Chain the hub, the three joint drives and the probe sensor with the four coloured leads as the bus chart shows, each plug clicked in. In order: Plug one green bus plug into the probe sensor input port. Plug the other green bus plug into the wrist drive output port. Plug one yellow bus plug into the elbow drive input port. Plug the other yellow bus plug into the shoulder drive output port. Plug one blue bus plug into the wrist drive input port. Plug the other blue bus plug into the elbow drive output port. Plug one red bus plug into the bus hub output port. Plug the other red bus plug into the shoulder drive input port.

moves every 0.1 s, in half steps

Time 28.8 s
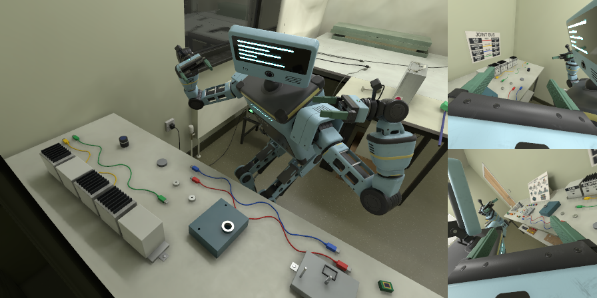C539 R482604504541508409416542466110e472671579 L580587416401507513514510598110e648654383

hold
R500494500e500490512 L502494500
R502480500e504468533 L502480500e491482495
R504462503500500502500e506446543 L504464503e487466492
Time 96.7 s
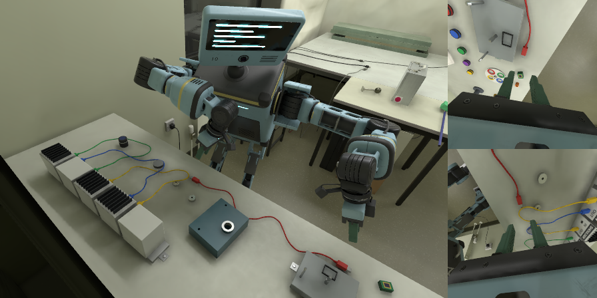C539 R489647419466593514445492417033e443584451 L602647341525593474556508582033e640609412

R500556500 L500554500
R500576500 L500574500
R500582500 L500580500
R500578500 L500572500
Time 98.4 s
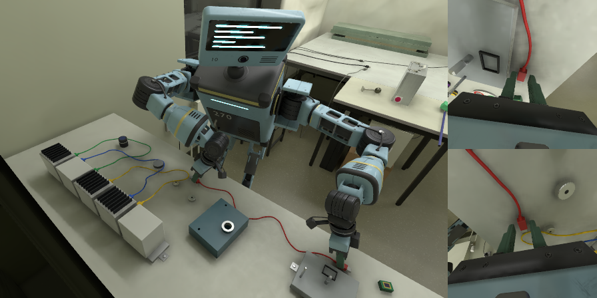C539 R485680421466593514443492418030e440600447 L603679336524593473558508581025e639617411

R494518501 L505516493
R498510502 L504508499
L502502498
L500502500
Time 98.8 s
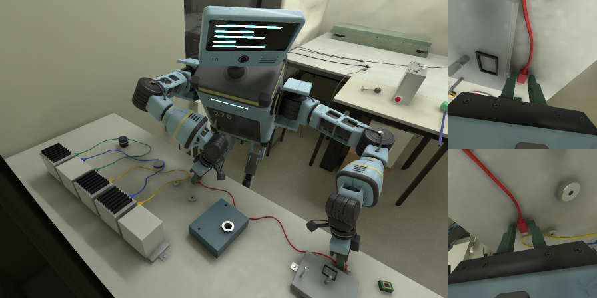C539 R484682421466593514443492418030e440601447 L604681336524593473558508581025e639617410

hold
R500500500500502500470 L500500500498500500475
hold
hold
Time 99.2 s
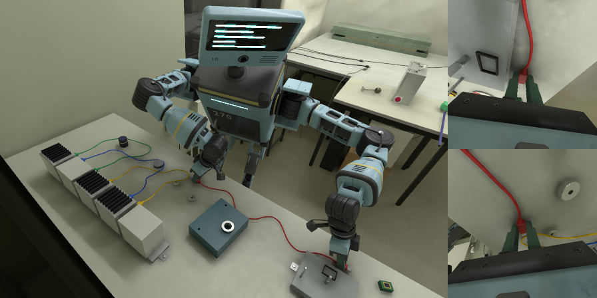C539 R484682421466593515443492418016e440602447 L604681336524593472558509581016e639617410

hold
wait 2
R500492498 L498492502
R500482498500498500500 L497482504
R500462502500494500500 L491464507500504500500
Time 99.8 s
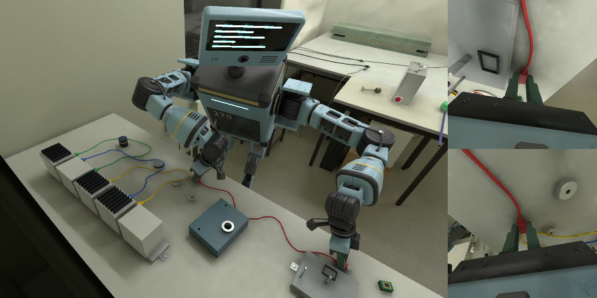C539 R484680421466593514443492418016e440601447 L604679336524593472558509581016e640617411

R495444505500490500500 L485446510502510500500
R487424510500484500500 L478426513502516500500
R478410515500478500500 L471412518500522500500
R474402517500474500500 L465406522500526500500
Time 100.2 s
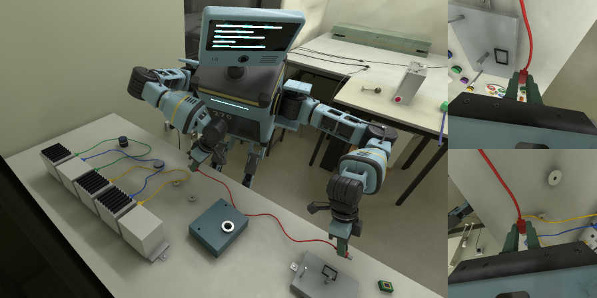C539 R481664423465593510453492412016e435591452 L599664339521593470567509573016e641613412

R470402516502472500500e468442540 L461406523500530498500
R468416514502472500500 L448418525500530498500
R466434512500472500500 L436434530500528500500
R463456505500474502500 L419456536502528500500e476474483
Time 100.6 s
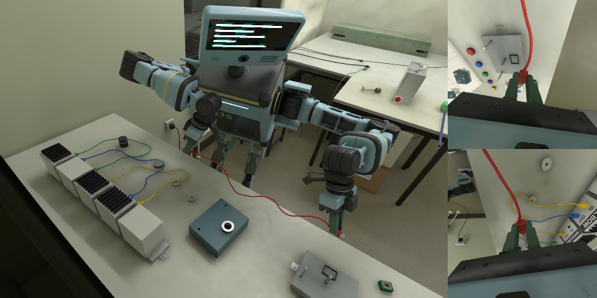C539 R474646426464593502474492404016e427581460 L588646345514593465582509557016e640609412

R462470501502474502500 L406470538502528500500
R462478497502474500500 L402478540500526500500
R462482497500474500500 L400480541500526500500
R462484497500474502500 L398480543500526500500
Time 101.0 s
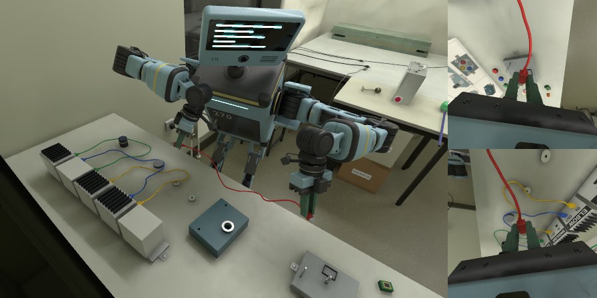C539 R466640425464593496493493400016e420580467 L567640354507593463592508538016e632604406

R462482497500474502500 L396480543500526500500
R462482497500474500500 L398482543502528500500e439474470
R462482499500474500500 L398482543502528500500e437470474
R464484499500474500500 L398480543500526500500
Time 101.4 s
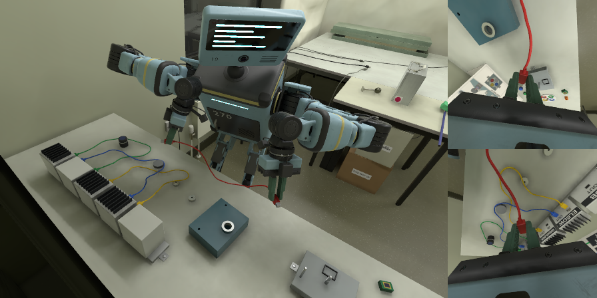C539 R458637425465593488513493401016e412580474 L544636364500593463598507519016e619599399

R464484497500474500500 L398482543500526500500
R462482497500474500500e473500535 L398480541500526500500
R462482497500474502500 L398482541500526500500
R464482499500474502500 L398480543500528500500
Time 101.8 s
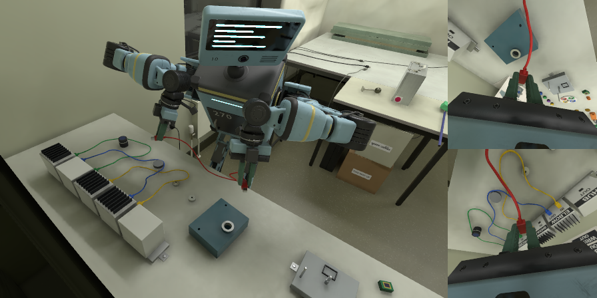C539 R450633424468593482533493406016e406581481 L521631373493593464600507499016e602594394

R464484499500474500500 L398482543500528500500
R464484497500474500500 L398480543500526500500e415476499
R464484497502474500500 L398482543500526500500
R464484497500474500500 L399484543500528500500
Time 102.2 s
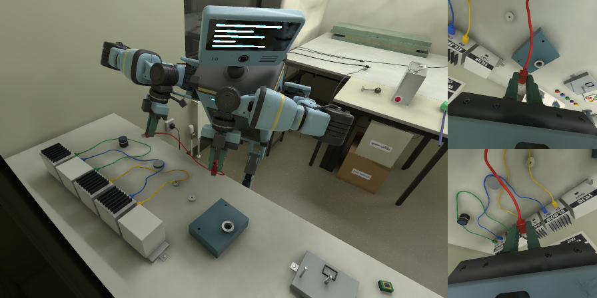C539 R443630424472593477549493413016e400584489 L501628381488593466598506481016e582590393

R464490495500474500500 L404490538500526500500
R465508487500476502500 L414506523500524502500
R467530477500478502500 L425528506500522502500
R468556464500482500500 L440554484500520500500
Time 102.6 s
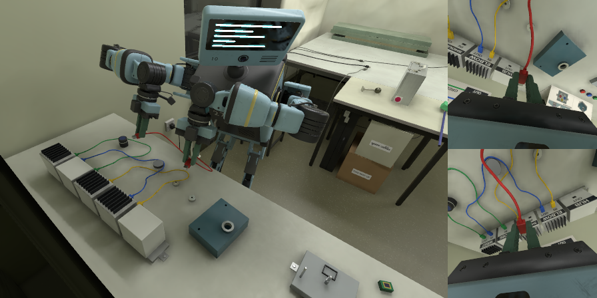C539 R434631421477593472567494426016e395589494 L479629388481593469592506461016e566591395

R470576456500484500500e491538491 L452576469500518500500
R470586452500484500500e494538487 L459588458500518500500
R472588450500484500500e494542485 L463590457500518502500
R472590452500484500500e496546481 L465590457498516502500
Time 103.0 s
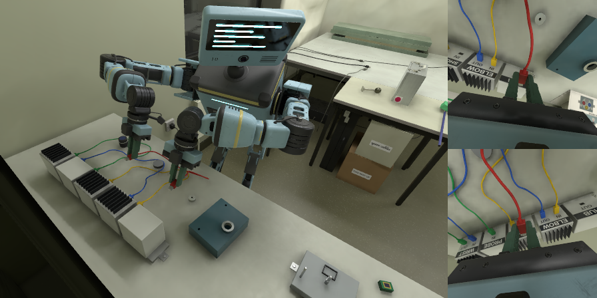C539 R428649411481593470575494434016e394597491 L469647380477593473585506448016e560602393

R474586454500486500500e498542482 L467588459498514500500
R477576461498488500500 L472578466500510500500
R482564467498492500500 L479564473500508500500
R489548478 L486548480
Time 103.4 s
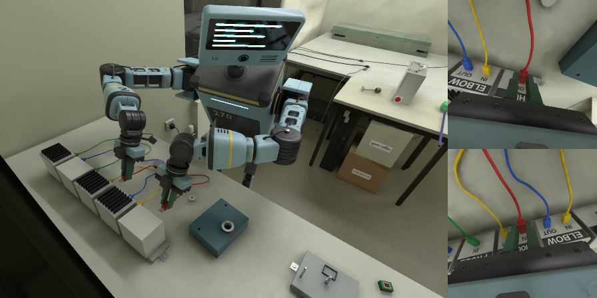C539 R422666402484594468581494441016e394606487 L463664373475594475581506441016e554612394

R494530487 L492530487
R497516496 L497516494
L498508498
R500502500
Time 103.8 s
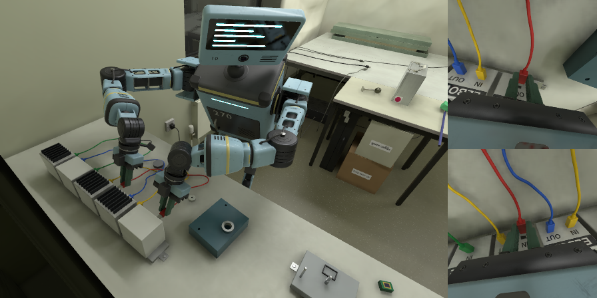C539 R421671401484593468581493442016e394608486 L462669371475593475580506441016e553614395

hold
hold
hold
R492502497 L499504496498500500500
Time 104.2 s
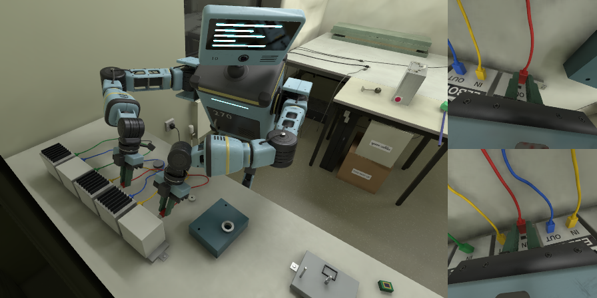C539 R421671401484593468581493442016e394608486 L462669371475593475580506441016e553614395

R487506494502498502500 L495508489498502500500
R485508494 L491508489
R487506492 L491506489
R489502491 L491502491498500500500
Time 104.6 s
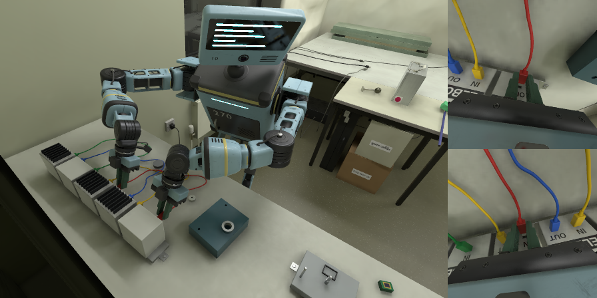C539 R418672399484594469581495442016e394609485 L460670369475593474580505440016e551615395

R491500489 L491500489
R492500487 L490500487
R490500485 L488500484500500502500
R486500482498500502500 L486500482
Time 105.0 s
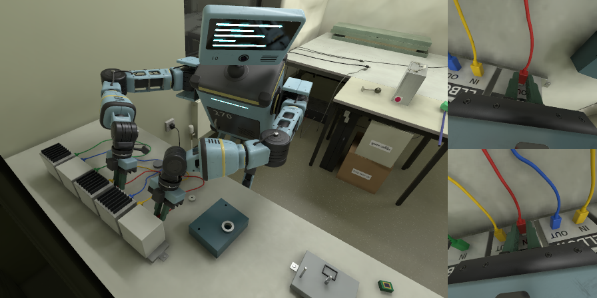C539 R417672397484594470581495442016e395609484 L458670366475593474580505440016e548616397

R483498478 L487500478498500502500
R480500471494500503500 L485500478496500503500
R476500467489502505500 L483500476493500505500
R476500467485502508500 L485502476489500507500
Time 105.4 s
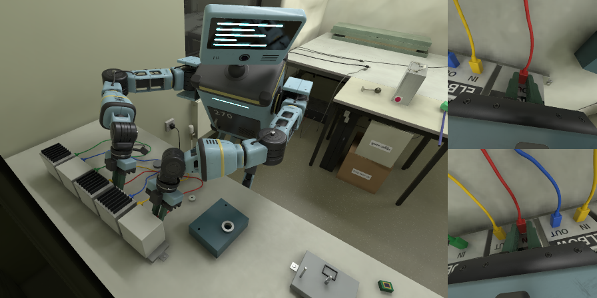C539 R416672396483593468581495442016e396610483 L457670365474593473580505440016e545617398

R485502476487500508500 L490502485489500509500
R490502485494500503500 L495500491495500505500
R495500491499500496500 L500498498502500500500
R499500496501500496500 L502498500504500499500
